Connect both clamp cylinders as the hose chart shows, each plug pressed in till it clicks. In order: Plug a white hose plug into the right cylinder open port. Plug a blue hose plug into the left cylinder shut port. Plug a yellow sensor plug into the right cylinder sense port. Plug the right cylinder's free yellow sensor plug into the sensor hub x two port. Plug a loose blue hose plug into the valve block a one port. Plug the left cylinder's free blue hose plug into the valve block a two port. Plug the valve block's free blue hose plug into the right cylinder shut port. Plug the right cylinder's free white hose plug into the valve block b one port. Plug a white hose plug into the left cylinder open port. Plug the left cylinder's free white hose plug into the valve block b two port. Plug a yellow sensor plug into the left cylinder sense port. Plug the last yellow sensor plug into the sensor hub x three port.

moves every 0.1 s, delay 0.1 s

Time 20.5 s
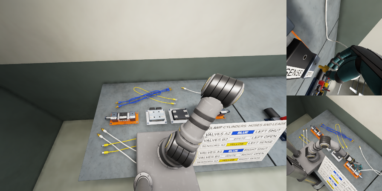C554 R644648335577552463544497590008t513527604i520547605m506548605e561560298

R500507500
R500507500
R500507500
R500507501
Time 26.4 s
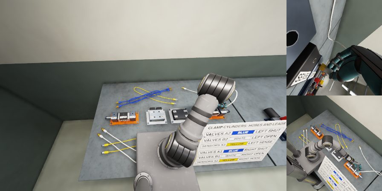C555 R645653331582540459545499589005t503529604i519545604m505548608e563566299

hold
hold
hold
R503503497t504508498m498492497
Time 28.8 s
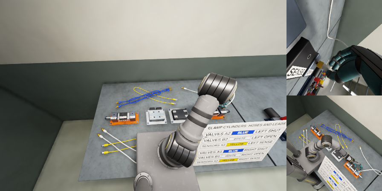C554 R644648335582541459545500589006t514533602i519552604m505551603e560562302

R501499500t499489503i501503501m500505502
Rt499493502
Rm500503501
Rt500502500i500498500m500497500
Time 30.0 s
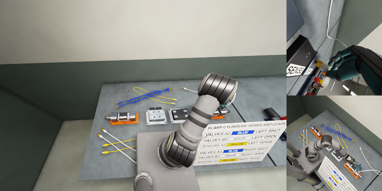C555 R645650330582541459545500589008t512528605i520553605m505546606e561564297

Rt500502500
Rt501514496i499495499m499494496
Rt503526490i498489497m498489493
Rt505536481i497484494m498483488
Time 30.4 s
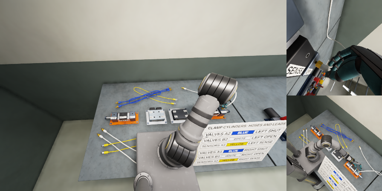C555 R645650330582541459545500589006t512528605i520551605m506544606e561564297

Rt506538477i498485493m497480487
Rt505538478
Rt505533482i498490495m497482489
Rt504529486i497493497m498484491
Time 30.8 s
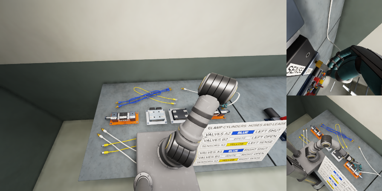C555 R645650330582541459545500589002t512530604i520546603m505544606e561564297

R501501500t503525489i498495498m498485492
R502503499t502520492i500497499m498488494
R502506499t502515495i500499500m498490495
R502509499t501510498i500502501m498493497
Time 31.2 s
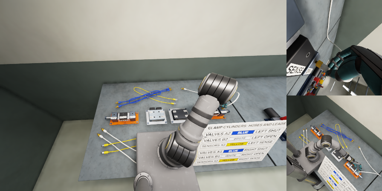C555 R646650330582541459545500589003t513530605i519546603m507544606e561564297

R502511499
R502513499
R501514500
R501513500t504512497i500498500m500491496
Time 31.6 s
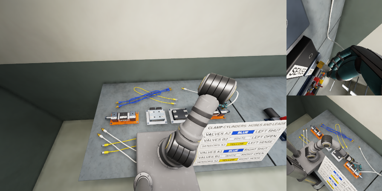C555 R646651330582540459545499589005t510529605i519548604m505545607e562565298

Re506505501
Rt508514496i500497499m499488495
R502509498t508516495i500497499
Rt509517495i500497499m499487494
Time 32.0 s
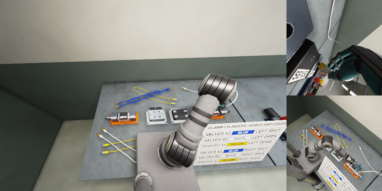C555 R646652330582540459545499589005t505529605i519547604m505547608e563566298

Rt509518494i499497499m500486493
hold
R501511498499500502500t509520493i499496498m497485492
R501514498
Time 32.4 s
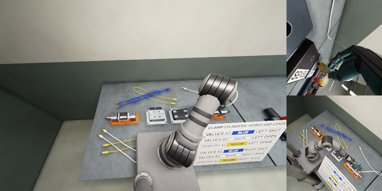C555 R646652330582540459545498589005t505529604i519546604m508547608e563566298

R501515498t509522492i499495498m496484492
Rt510523492m497483492
Rt511524491i499495498
Rt513525491i499495498m496481490
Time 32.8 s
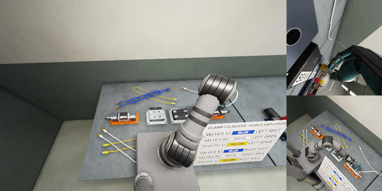C555 R646653331582539459545499589004t501530603i519545603m507548609e564566299

hold
Rt514526490i500494498m496480489
Rt515527490
Rt514526490
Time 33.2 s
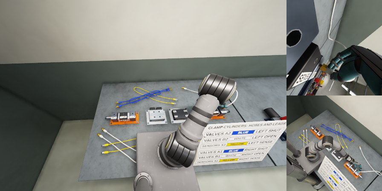C555 R646653331582539459545498589004t500530603i518545603m507548609e564567299

R501508498t513516495i500500499m498489493
R501507498t512500499i501508501m499502496
R500505499t511492501i501513502m499510498
R500503500t512490501i501513502m499509497
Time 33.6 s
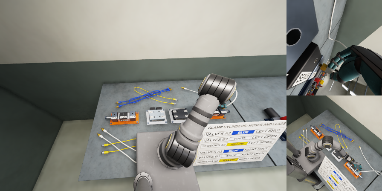C555 R646653330582540459545499589007t504529603i519546603m507551607e564566299

R500500501t507491501i502514503m499508498
R500495502t502496500i500505501m499503499
R499494501i500500501m499500500
Rt499501500i500498500m499499501
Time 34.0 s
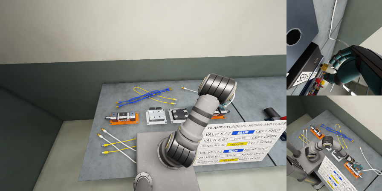C554 R644651335582541459545500590027t514520604i520560606m506559605e562564303

hold
hold
R500499501
hold
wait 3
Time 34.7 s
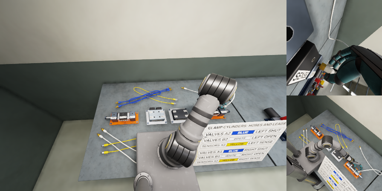C554 R644650335582541459545500590024t513521604i520558605m505558605e561563302

R500496500t500502500i500497500m500497500
R500493500t500508498i499495499m500495498
R500492499t499501500i500498500m500498500
R501493499t500507499i499496499m500496499
Rt502517494i499491497m500492497
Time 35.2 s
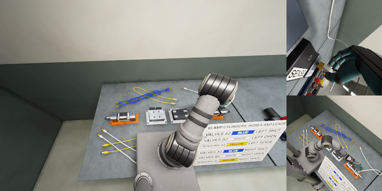C554 R644649335582541459545500590017t513525604i520554605m505555604e561562301

Rt500501500i500499500m500499500
Rt499493502i501504501m500503501
Rt499489503i501506501m500506502
Rm500503501
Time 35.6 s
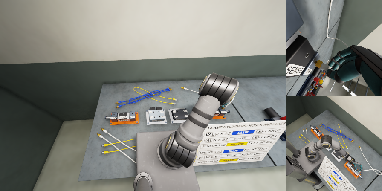C555 R645649330582541459545500589010t513529603i520552605m505552604e562564296

Rt500498500i500501500
Rt500506500i500496500m500496500
R500500500t500506500i500496500
Ri500496500m500495500
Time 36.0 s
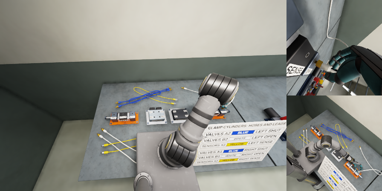C554 R644647335582541459545500590018t513524604i520555605m505554605e560562301

Rt500505500i500496500m500495500
Rt500504500i500496500m500495500
Rt500504500i500501500m500495500
Rt500499500m500495500
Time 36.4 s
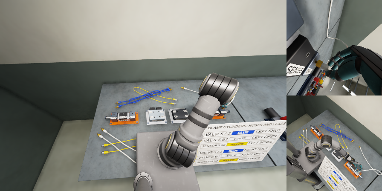C554 R644647335582541459545500590007t513530605i520551605m505549605e560562301

Rm500494500
Rt500500499m500494499
Rm500493499
Rt500503499m500496499
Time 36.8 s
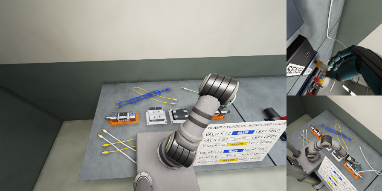C555 R645649330582541459545500589008t512527605i520552605m505545606e562564296

Rt501510497i499497499m500496497
hold
hold
R500501500t501509498
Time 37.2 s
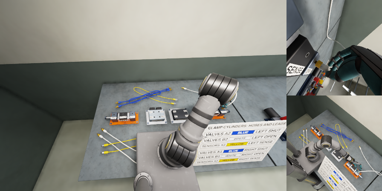C555 R645649330582541459545500589006t512528604i520550604m506544606e562564296

R501502500m499495498
R501504500
R501507500
R501510500
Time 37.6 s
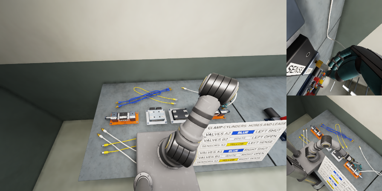C555 R646650330582541459545500589005t512529605i519550604m506545606e562564296

R501512500
R501513500
R501513500t504510497i500499500m499493497
Rt506511497i500498500
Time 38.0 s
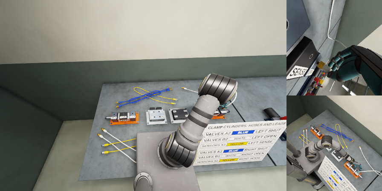C555 R646651330582540459545499589006t508529604i519550604m506546606e563565298

Rt507512497m499491496
Rt508513496i500498499
Rt509515496i500498499m500489495
hold
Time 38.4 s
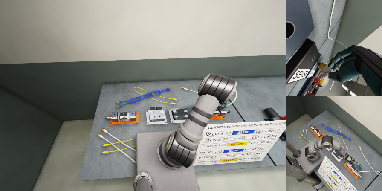C555 R646652330582540459545499589005t505529604i519548604m505547607e563566298

Rt509517495i499497499
R501509499t509518494m499488494
R501511499
R501514498t509520493i499496498m498487493
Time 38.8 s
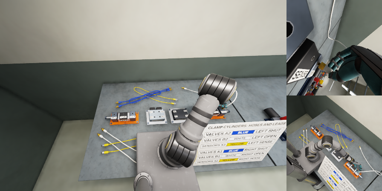C555 R646652330582539459545499589005t505530604i519547604m506547607e563566298

hold
R501513498t510521492i500495498m499485492
Rt512522492
hold
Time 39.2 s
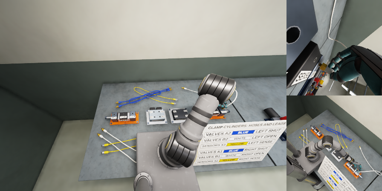C555 R646653330582539459545499589004t502530603i519546603m502547607e564566299

R501511498t513524491i499495499m500483492
hold
R501510498t512522492i499497499m499485492
R501507498t512510498i500503501m497493495
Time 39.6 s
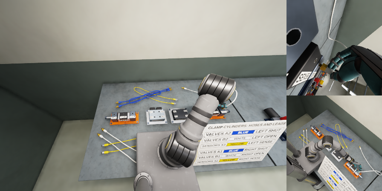C555 R646653331582539459545498589003t501531603i519545603m508549608e564567299

R501505498t512496501i501510502m498504497
R501503499t511491502i501512502m500508498
R501500500t512490501i502513502m499508498
R502495501i501510501m499507499
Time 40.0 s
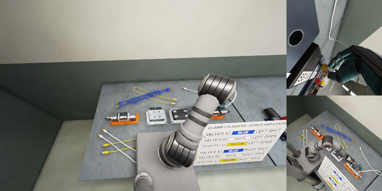C555 R645654330582540459545500589012t510527604i519551604m506553605e563566299

R500493502t501497500i501503500m499503500
R500494501i500499500m500500501
R500496501
Rm500499500
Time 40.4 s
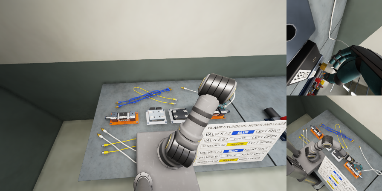C555 R645653330582541459545500589026t514520604i520560605m505559605e562565298

hold
hold
R500497500t500503500i500498500m500497500
R500494500t500505499m500498499
R500493500t501517495i499492498m500492497
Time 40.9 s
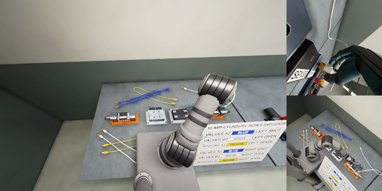C554 R644649335582541459545500590024t513521604i520557605m505557605e561563302

R500494500t500503500i500499500m500498500
Rt501511497i499494499m500494499
Rt499492502i500503501m500503502
Rt499493502
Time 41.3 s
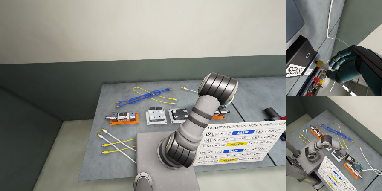C555 R645650330582541459545500589010t513530603i520553605m505552604e561564297

Rt499491502
Rt500496501
Rt500499500
Rt500506500i500496500m500495500
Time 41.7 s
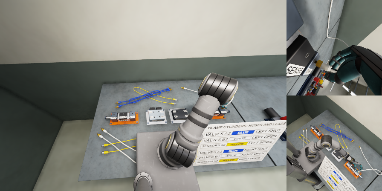C554 R644647335582541459545500590020t512523605i520555605m505555605e560562301

hold
Ri500495500m500494500
Rt500505500i500495500m500494500
Rt500505500i501500500m500494500
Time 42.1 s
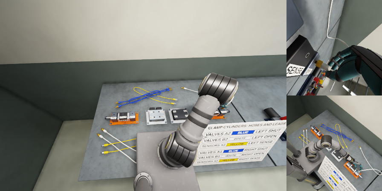C554 R644647335582541459545500590010t513528605i520552605m505550606e560562301

Rt500503500i500501500m500494500
Rt500500499m500493499
R501500500m500492499
Rm500492499
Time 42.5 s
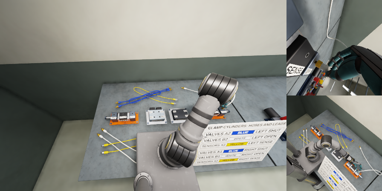C555 R645649330582541459545500589008t512528605i520552606m506545607e561564296

Rt501516496i499494498m499494496
Rt503524492i499490497m498491494
Rt503525491i499490497m498491493
Rt502518494i499496499m498491495
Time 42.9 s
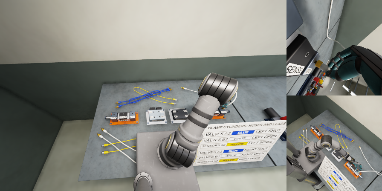C555 R646649330582541459545500589004t512529605i520547604m506544607e561564296

Rt501512496i500499499m498493496
R500502500t501510497m498494497
R501502500i500499500
R501504499
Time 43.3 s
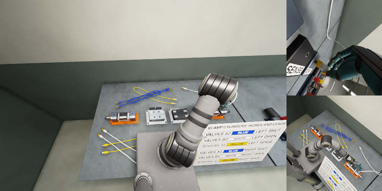C555 R646649330582541459545500589004t512530605i520548604m505545607e561564296

R501507499
R501510499
R501512499
R501513500
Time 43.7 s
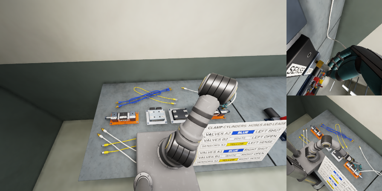C555 R646650330582540459545499589005t511530605i520549605m506545607e562564297

R501513500t503511497i499497499m499493497
R501512500t505512497m499491496
Rt507514496i499496498
R501509499t508515496m500490495
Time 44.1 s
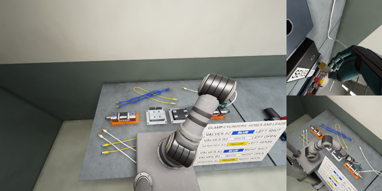C555 R646652330582540459545499589005t505530604i519548605m505547607e563566298

Rt509516496i500496499m500489495
hold
Rt509518495i499495499m499488494
Rt509519494i499494498m499487493
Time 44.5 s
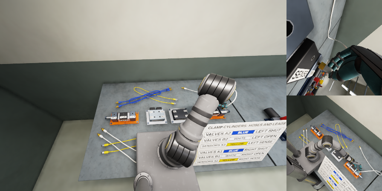C555 R646652330582539459545499589005t505530604i520548605m506547608e563566299

R501510498t509520493m499486493
R501513498
R501514498t510522492i499493497m498485492
hold
